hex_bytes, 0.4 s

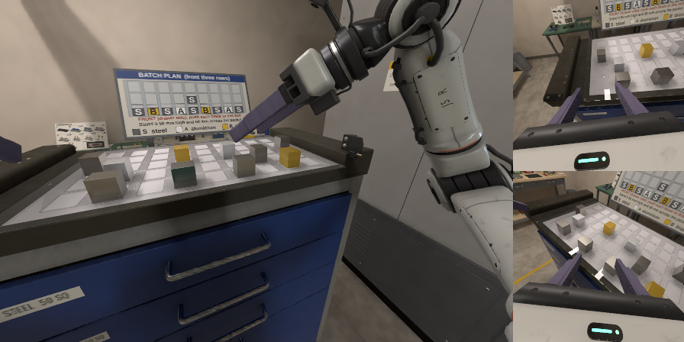R -11 59 353, -71 57 41, 50 0 86, 82. L -343 60 184, -37 57 73, 89 0 45, 80. Base. Head -26 23. Camera 441, 0 39 92, 100 0 0

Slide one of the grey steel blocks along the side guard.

7FD7FE8018008008005CB7FC80A7FE8008008006009347E15C2800800
